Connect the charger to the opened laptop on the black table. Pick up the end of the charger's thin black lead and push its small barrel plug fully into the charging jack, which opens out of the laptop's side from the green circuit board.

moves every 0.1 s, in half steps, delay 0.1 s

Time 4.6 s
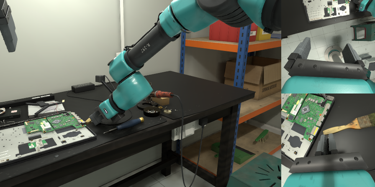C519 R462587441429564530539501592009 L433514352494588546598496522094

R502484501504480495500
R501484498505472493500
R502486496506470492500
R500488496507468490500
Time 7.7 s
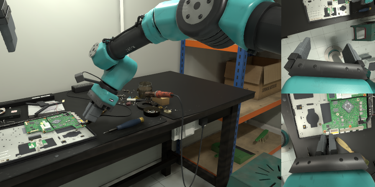C519 R458583434445581480447485583009 L433514352494588546598496522094

R499500497493498510500
R498500499490496518500
R497502501493498512500
hold
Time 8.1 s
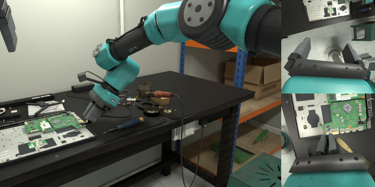C519 R458583434439575476447484583009 L433514352494588546598496522094

R498500499499500502500
hold
hold
R497500497506502492500
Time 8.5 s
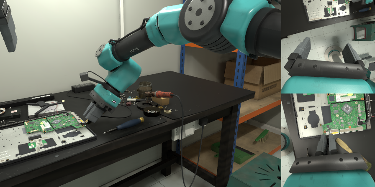C519 R458583434438575475447484584009 L433514352494588546598496522094

R495498496511504485500
R494498498507504488500
hold
R496498498500500500500
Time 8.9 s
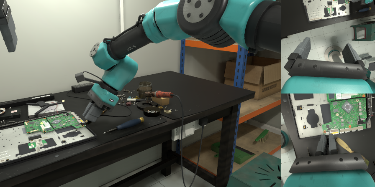C519 R458583434444580480448484584009 L433514352494589546598496522094

R499498497
R498500499494498508500
R499500502490496518500
R499500502492498514500
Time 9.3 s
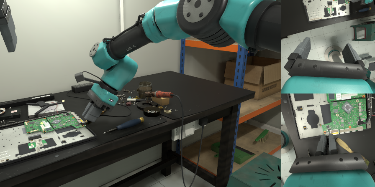C519 R458583434442579479448484584009 L433514352494588546598496522094

hold
hold
hold
R498500499493498510500
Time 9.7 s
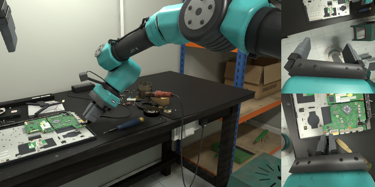C519 R458583434438575475448484584009 L433514352494588546598496522094

R498502499489496519500
R498502499487496520500
R496504498488496519500
R496502498493498512500
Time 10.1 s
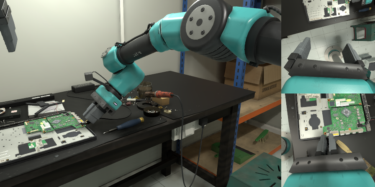C519 R457583434430563468448485584009 L433514352494588546598496522094

R494502498497500507500
R493502495498500504500
R493502495
R493502495497498503500
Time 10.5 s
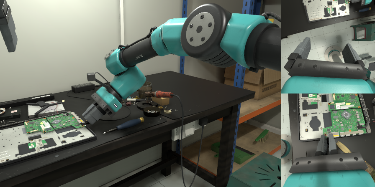C519 R457583433428560467448484584009 L433514352494588546598496522094

R494502498496498505500
R496500498
R496500498500500500500 L500500500
R496500498503500499500
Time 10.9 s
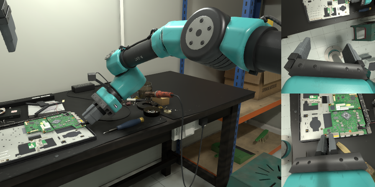C519 R457583433427559465447485584009 L433514352494588546598496522094

hold
hold
R496502498499500502515
R496502498499500502511
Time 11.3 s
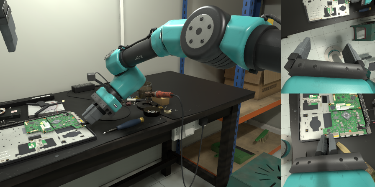C519 R457583433427560466447484584010 L433514352494588546598496522094

hold
hold
R502498501 L500500500
hold
R500500500
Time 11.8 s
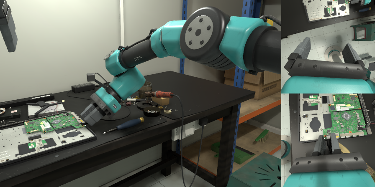C519 R456583433427559465448484584020 L433514352494588546598496522094

hold
hold
R507484499
R515466496498502499500
R523452492498508499500
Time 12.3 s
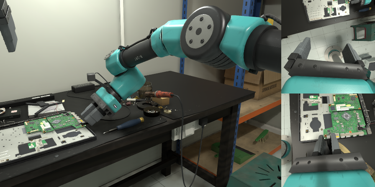C519 R457582433427559465448484584020 L433514352494589546598496522094

R530450487496514498500
R538446484496518498500
R538448482496516500500
R541448481496514500500
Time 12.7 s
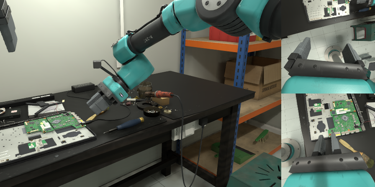C519 R464570430424559472457487589020 L433514352494588546598495522094

R542452479496514498500
R534462482498510499500
R523474486498506499500
R513488495
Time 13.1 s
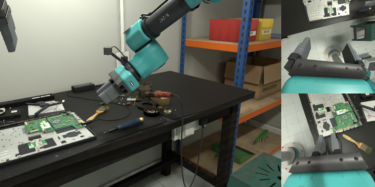C519 R471561426422558478465488593020 L433514352494588546598495522094

R503496499
R500500500
hold
hold
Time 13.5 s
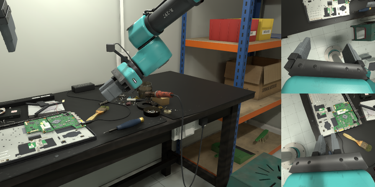C519 R473560425422558478466489593020 L433514352494588546598496522094

hold
hold
hold
hold
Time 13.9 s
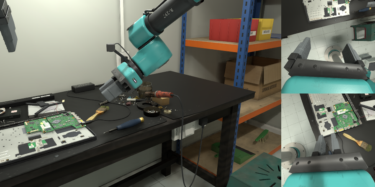C519 R473560425422558478466489593020 L433514352494588546598496522094

hold
hold
hold
hold
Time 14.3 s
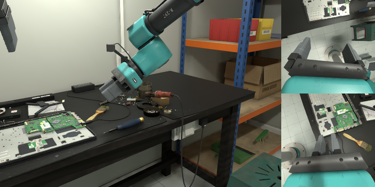C519 R473560425422558478466489593020 L433514352494588546598496522094

done
